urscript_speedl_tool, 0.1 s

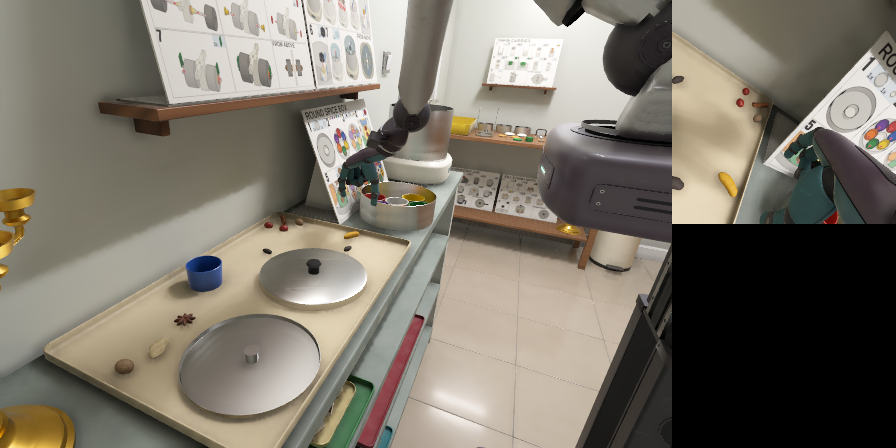R 66 304 872, 4 100 6, -81 0 59, 50, tips 15 3 124, 15 91 125, 6 44 74, -10 40 66, -21 39 59. Base. Camera 400, 2 40 92, 100 -4 0

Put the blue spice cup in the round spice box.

speedl(in_tool([0.224, 0.060, -0.015, -0.04, -0.06, -0.31]), a=5)
rq_move(123)
set_thumb([0.000, 0.000, 0.000])
set_index([0.000, 0.000, 0.000])
set_middle([0.000, 0.000, 0.000])
set_ring([0.000, 0.000, 0.000])
set_little([0.000, 0.000, 0.000])
set_base([0.000, 0.000, 0.00])
